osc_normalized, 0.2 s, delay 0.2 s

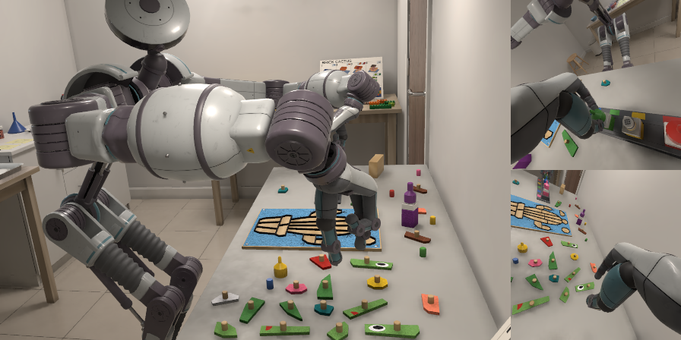R 743 -675 193, 0 0 -100, 62 78 0, 25, tips 21 26 154, 23 89 155, 9 54 93. L 674 199 103, 1 -3 -100, 79 61 -1, 10, tips 23 -37 153, 24 -80 154, 9 -55 78. Base. Camera 766 -1417 557, -21 93 -29, 98 20 -8

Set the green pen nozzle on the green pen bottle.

[0.000, 0.000, 0.000, 0.000, 0.000, 0.000, 0.58, 0.000, 0.000, 0.000, 0.000, 0.000, 0.000, 0.000, 0.000, 0.000, -0.008, -0.001, 0.005, 0.003, 0.002, -0.448, 1.00, 0.000, 0.000, 0.000, 0.000, 0.000, 0.000, 0.000, 0.000, 0.000, 0.000, 0.000, 0.000]
